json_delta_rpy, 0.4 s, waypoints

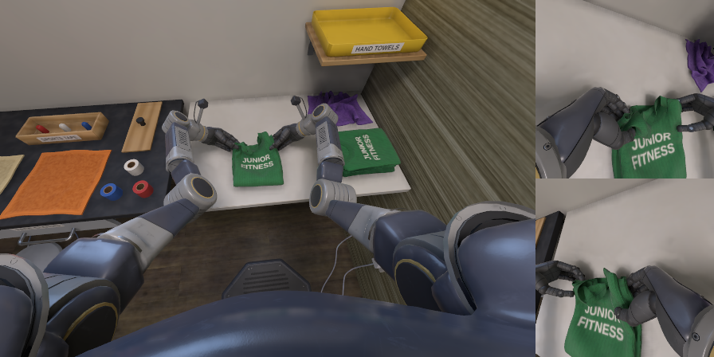R 605 -77 849, -34 79 -51, 83 0 -56, 29, tips 15 25 125, 21 69 126, 4 69 125, -12 69 122, -27 71 109. L 621 68 850, -35 -79 -51, -83 0 56, 29, tips 15 -24 124, 21 -69 125, 4 -69 125, -12 -70 121, -28 -72 109. Base. Head -6 60. Camera 101 -7 1464, 49 -5 -87, -11 -99 0

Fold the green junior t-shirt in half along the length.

{"right": {"position": {"x": 24.0, "y": 4.3, "z": -1.5}, "rotation": {"roll": 0.0, "pitch": -11.3, "yaw": -0.1}, "grip": 0.31, "thumb": {"thumb_x": -0.3, "thumb_y": -0.2, "thumb_z": 0.2}, "index": {"index_x": 0.1, "index_y": -0.1, "index_z": 0.0}, "middle": {"middle_x": -0.2, "middle_y": 0.5, "middle_z": -0.1}, "ring": {"ring_x": -0.3, "ring_y": 0.6, "ring_z": 0.3}, "little": {"little_x": -0.4, "little_y": -0.2, "little_z": 0.4}}, "left": {"position": {"x": 21.9, "y": -4.7, "z": -1.4}, "rotation": {"roll": -0.1, "pitch": -11.5, "yaw": -0.1}, "grip": 0.30, "thumb": {"thumb_x": 0.0, "thumb_y": -0.1, "thumb_z": 0.0}, "index": {"index_x": 0.0, "index_y": 0.1, "index_z": 0.0}, "middle": {"middle_x": 0.0, "middle_y": 0.2, "middle_z": -0.1}, "ring": {"ring_x": 0.0, "ring_y": 0.1, "ring_z": 0.0}, "little": {"little_x": 0.1, "little_y": -0.1, "little_z": 0.0}}, "base": {"forward": -0.2, "left": 0.1, "turn_left": 0.0}}
